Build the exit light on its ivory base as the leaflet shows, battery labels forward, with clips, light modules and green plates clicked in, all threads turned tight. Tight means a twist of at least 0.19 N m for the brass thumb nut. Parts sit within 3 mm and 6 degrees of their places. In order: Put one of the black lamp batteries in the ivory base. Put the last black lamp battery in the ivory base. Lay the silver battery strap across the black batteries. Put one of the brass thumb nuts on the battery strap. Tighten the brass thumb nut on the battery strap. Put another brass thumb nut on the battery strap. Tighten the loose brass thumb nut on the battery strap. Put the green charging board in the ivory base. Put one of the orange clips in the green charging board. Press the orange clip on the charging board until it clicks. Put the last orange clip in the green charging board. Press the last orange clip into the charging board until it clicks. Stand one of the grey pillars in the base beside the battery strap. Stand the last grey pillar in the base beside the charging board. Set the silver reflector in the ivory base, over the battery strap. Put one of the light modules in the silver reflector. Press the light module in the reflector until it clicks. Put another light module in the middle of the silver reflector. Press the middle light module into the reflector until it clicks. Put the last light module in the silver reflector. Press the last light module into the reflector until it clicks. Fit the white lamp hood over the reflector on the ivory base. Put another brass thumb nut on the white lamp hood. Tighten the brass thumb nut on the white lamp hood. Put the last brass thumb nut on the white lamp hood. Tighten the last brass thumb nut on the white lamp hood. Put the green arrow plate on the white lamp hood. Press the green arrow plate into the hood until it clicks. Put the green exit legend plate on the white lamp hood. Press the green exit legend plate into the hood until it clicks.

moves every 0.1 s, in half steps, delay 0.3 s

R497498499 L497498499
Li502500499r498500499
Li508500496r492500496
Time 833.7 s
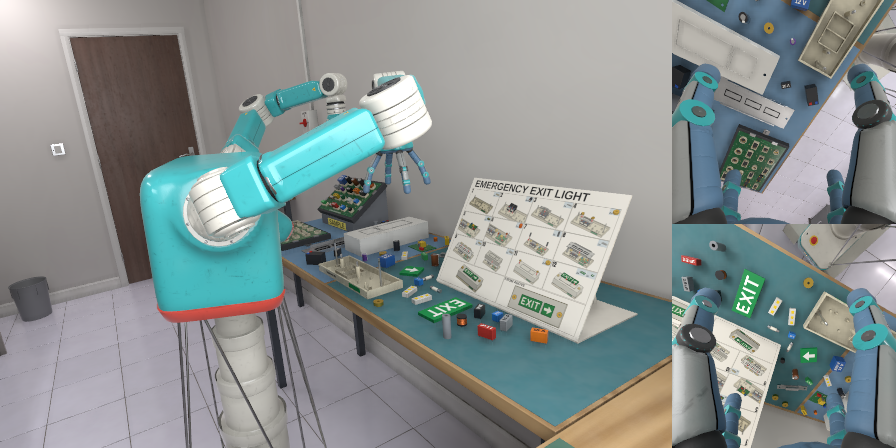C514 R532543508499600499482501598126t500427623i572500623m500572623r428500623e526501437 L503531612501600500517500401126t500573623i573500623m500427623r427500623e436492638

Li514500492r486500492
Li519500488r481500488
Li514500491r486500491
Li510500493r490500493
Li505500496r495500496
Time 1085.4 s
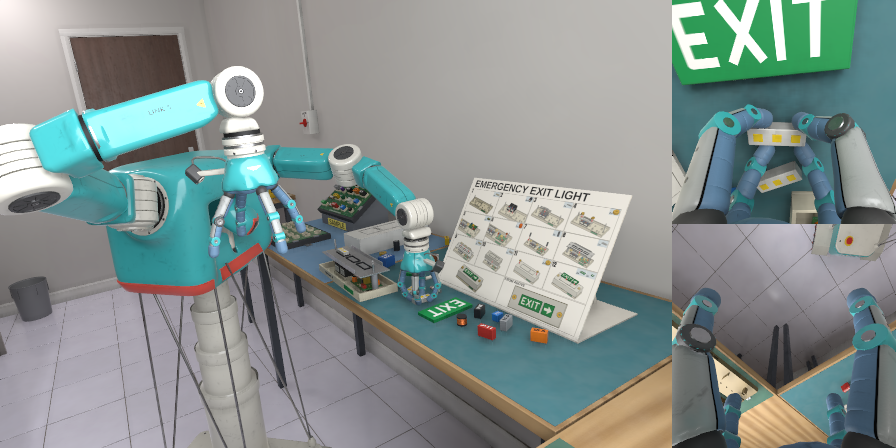C514 R467542417500600500582500557126t500427623i572500623m500572623r428500623e400504394 L542615510500600500463500407026t500519624i522500624m500479624r478500624e506535568

Lt500490496i490500495m500513494r515500495
L498494501500502500500t500488495i486500493m500517492r518500493
L498478501500506500500
L496458502500514500500
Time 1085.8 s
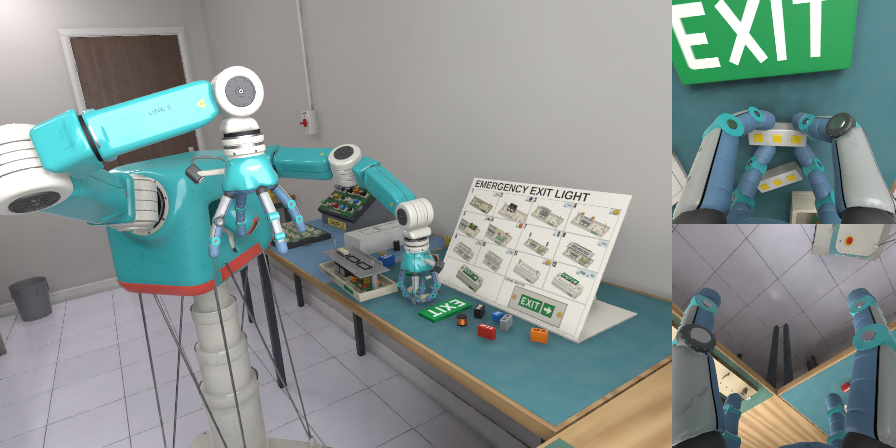C514 R467542417500600500582500557126t500427623i572500623m500572623r428500623e400504394 L542615510500600500463500407024t500518623i520500623m500480623r479500623e506535568

L491430509500528500500
L482410518500540500500
L467402536500556500500
L449414554501568502500
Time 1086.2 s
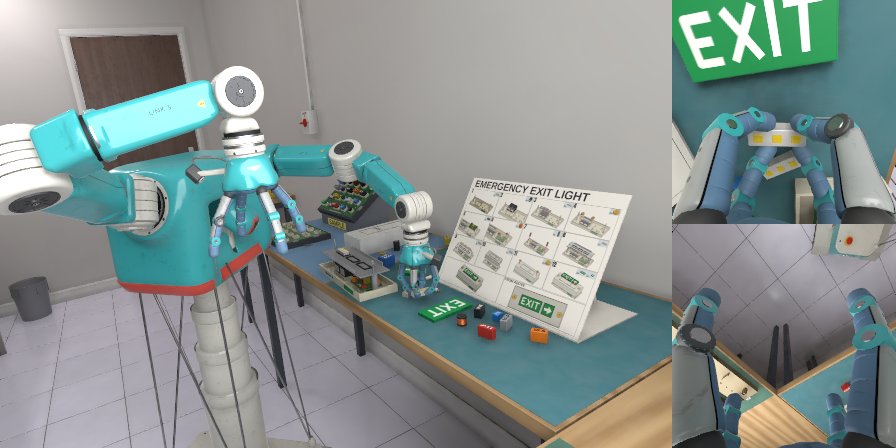C514 R467542417500600500582500557126t500427623i572500623m500572623r428500623e400504394 L541609511500600500456500410022t500517623i519500623m500481623r480500623e507532569

L436438569501574502500e509432591
L427464578499576503500e505446591
L422488585501578502500
L422504585501576502500
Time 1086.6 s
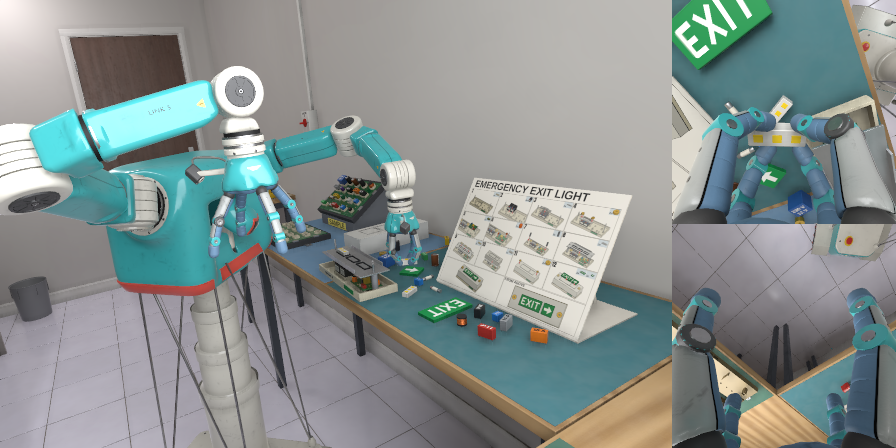C514 R467542417500600500582500557126t500427623i572500623m500572623r428500623e400504394 L533590520501600500422501438022t500517623i519500623m500481623r480500623e510516583

L422514590501574502500
L423518593501572502500
L433520591501560502500
L448522581501546502500
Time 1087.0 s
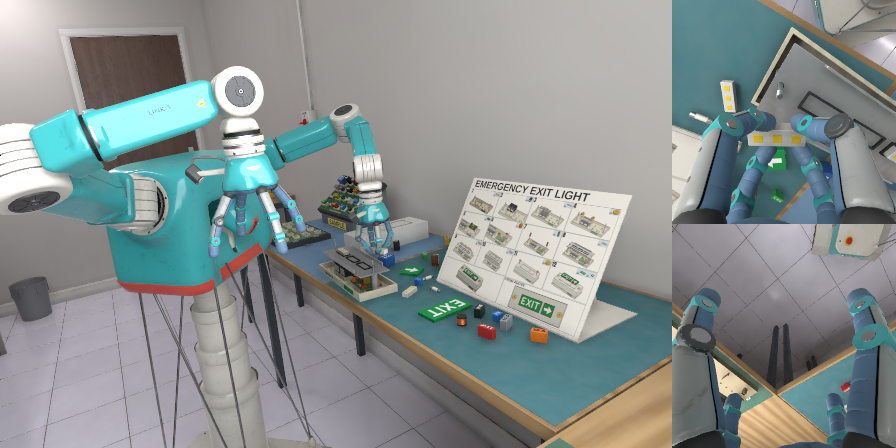C514 R467542417500600500582500557126t500427623i572500623m500572623r428500623e400504394 L515589540501600500400501498022t500517623i519500623m500481623r480500623e510507607

L466522561501532502500
L482516540501518502500
L494508521501508502500
hold
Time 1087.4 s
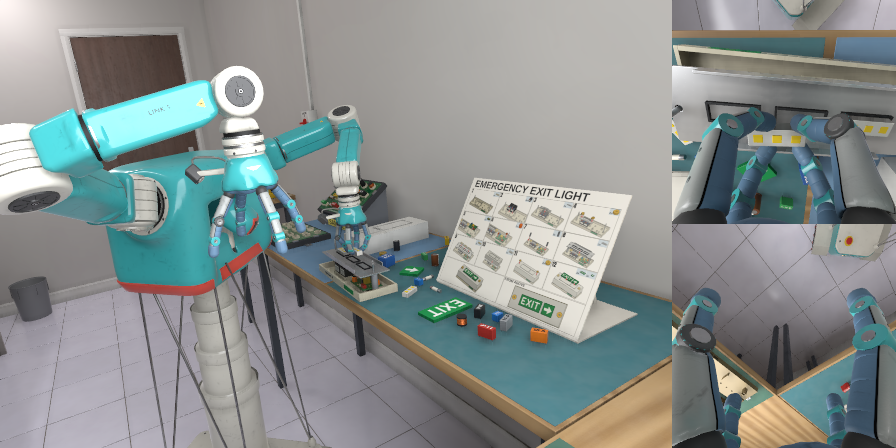C514 R467542418500600500582500557126t500427623i572500623m500572623r428500623e400504394 L503594557500600500406500535022t500517623i519500623m500481623r480500623e507509622

L500498500
hold
hold
Lm499515493
Lm499515493
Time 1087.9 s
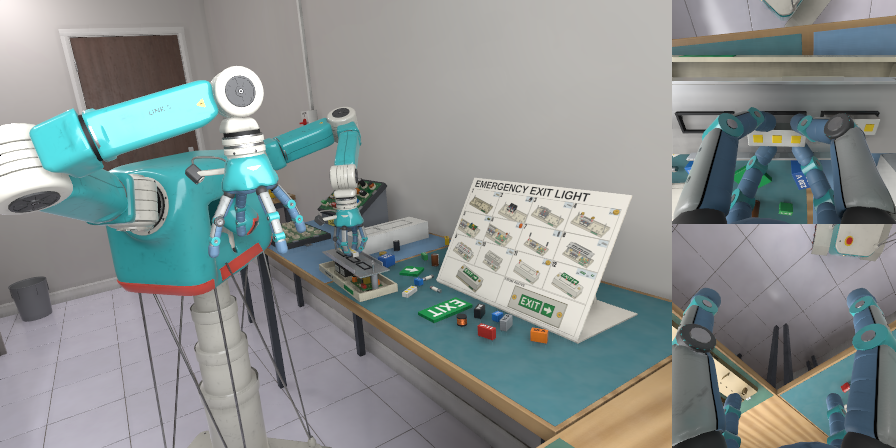C514 R467542418500600500582500557126t500427623i572500623m500572623r428500623e400504394 L503596560499600500407499538022t500517623i519500623m500481623r480500623e507509625

Lm499515493
Lm499515493
Lm499515493
Lm498515493
Lm498515493
L497500499501498497500m498515493
L497504499503494496500m498515493
L497506499m498515493e503498487
L498508501m498515493
L498508501m498515493
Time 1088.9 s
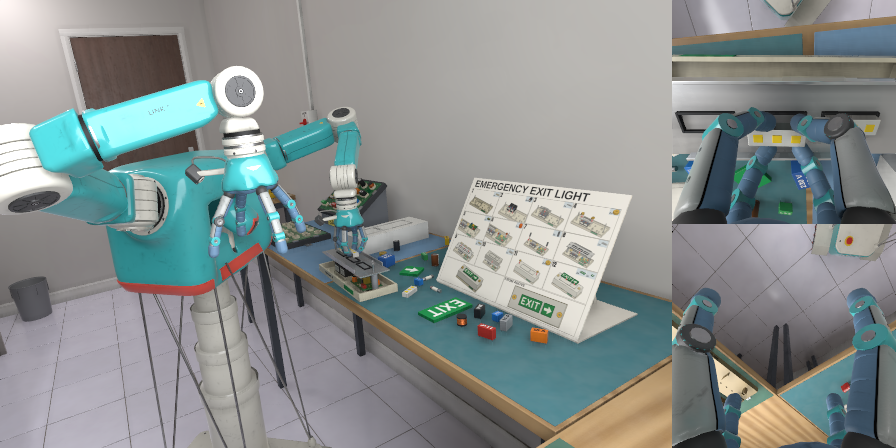C514 R467542418500600500582500557126t500427623i572500623m500572623r428500623e400504394 L502596560500600500407500537022t500517623i519500623m500481623r480500623e507509624

L498508501500498500500m498515493
L498506501m498515493
Lm498515493
Lm498515493
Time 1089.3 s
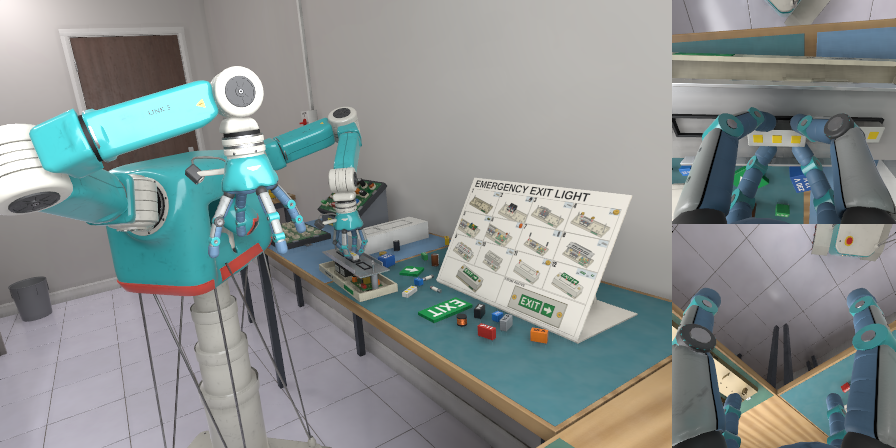C514 R467542418500600500582500557126t500427623i572500623m500572623r428500623e400504394 L502598560501600501406500535022t500517623i519500623m500481623r480500623e508510622

Lm498515493
Lm498515493
Lt500495498i493500497m499508497r508500497
Lt500499500i499500500m500501500r501500500
Lt500502500i501500500m500499500r499500500
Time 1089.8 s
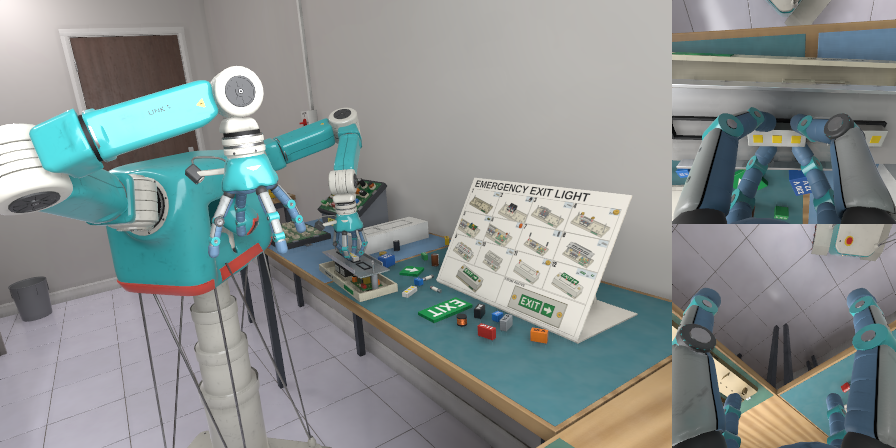C514 R467542418500600500582500557126t500427623i572500623m500572623r428500623e400504394 L502599560501600501406501535022t500517623i519500622m500481623r480500623e508510622

L500500500t500503500i503500500m500497500r498500500
Lt500503500i504500500m500496500r497500500
Lt500507500i507500500m500494500r494500500
L498494501i508500501m500493501r493500500
L498484501498500501500i508500501m500496500
L501478497i502500501r499500500
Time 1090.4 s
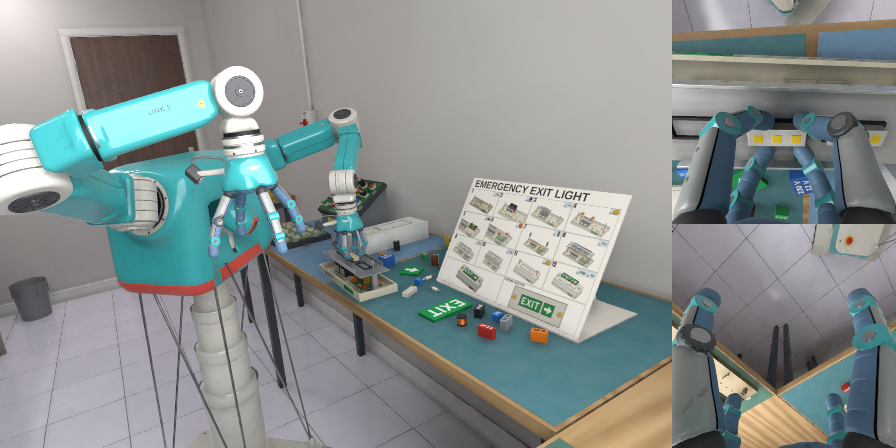C514 R467542418500600500582500557126t500427623i572500623m500572623r428500623e400504394 L502599560501600501406500535028t500521623i521500622m500479623r478500623e508510622

L503480492498500501500i499500500r501500500
L503488492r502500500
hold
Li499500500
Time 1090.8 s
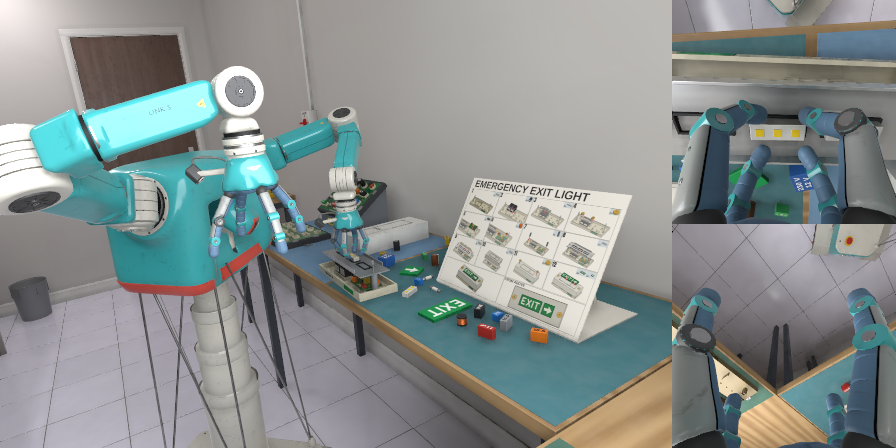C514 R467542418500600500582500557126t500427623i572500623m500572623r428500623e400504394 L502597560501600501406500535039t500526623i529500623m500474623r472500623e507509623

hold
hold
Lt500494500i495500500m500504500r505500500
hold
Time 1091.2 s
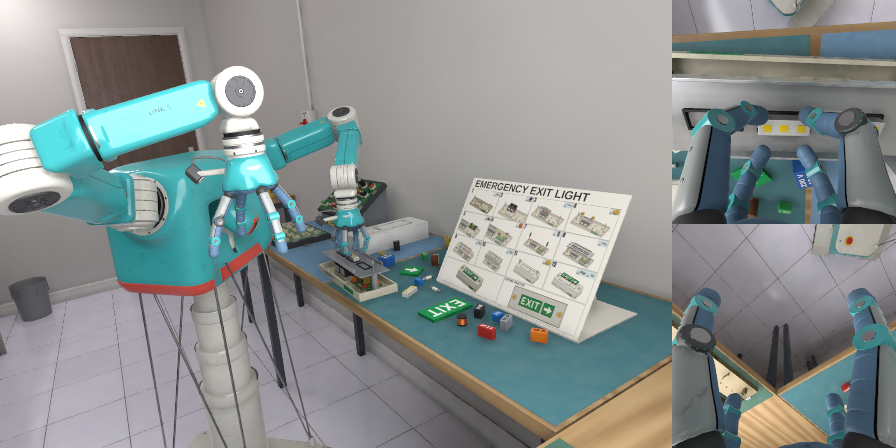C514 R467542418500600500582500557126t500427623i572500623m500572623r428500623e400504394 L503595558500600500406500535040t500527623i527500623m500473623r474500623e507509623

Lt500494500i495500500m500504500r505500500
Lt500494500i495500500m500504500r505500500
Lt500494500i495500500m500504500r505500500
Lt500494500i495500500m500504500r505500500
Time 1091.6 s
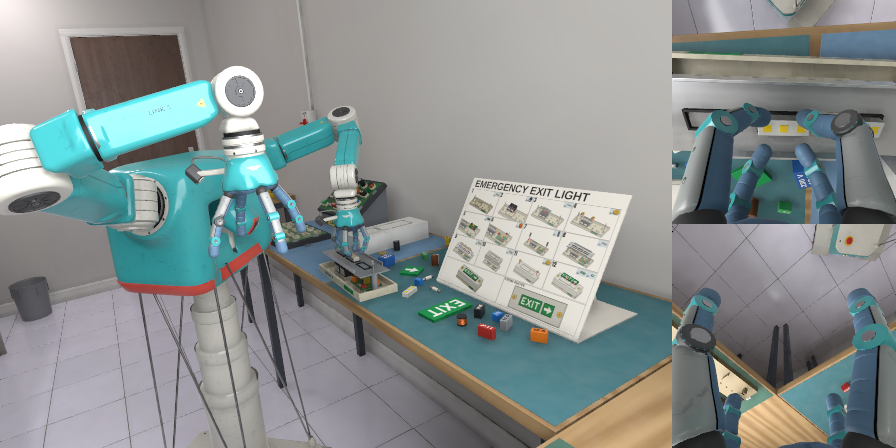C514 R467542418500600500582500557126t500427623i572500623m500572623r428500623e400504394 L503595558500600500406500535033t500522623i524500623m500476623r477500623e507509623

Lt500494500i495500500m500505500r506500500
Lt500494500i495500500m500505500r506500500
Lt500494500i495500500m500505500r506500500
Lt500494500i494500500m500505500r506500500
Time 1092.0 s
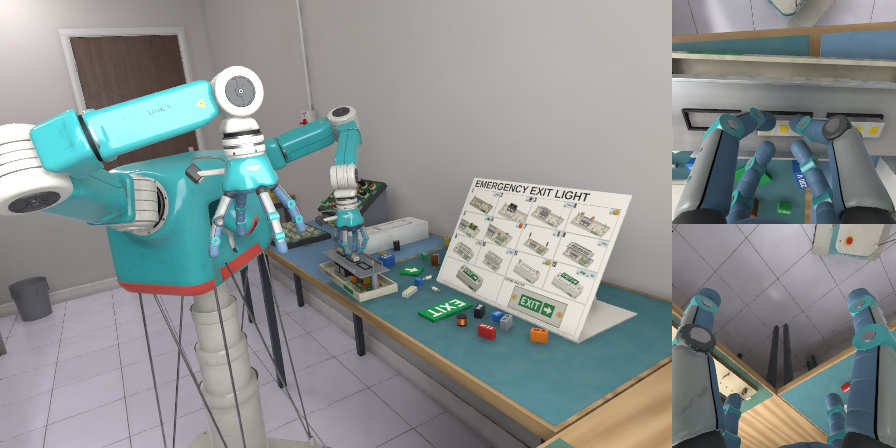C514 R467542418500600500582500557126t500427623i572500623m500572623r428500623e400504394 L503595558500600500406500535022t500515623i518500623m500480623r482500623e507509623

Lt500494500i494500500m500505500r506500500
Lt500495500i494500500m500505500r506500500
L500500500i494500499m500505500r507500499
L500506500t500497499i493500499m500505500
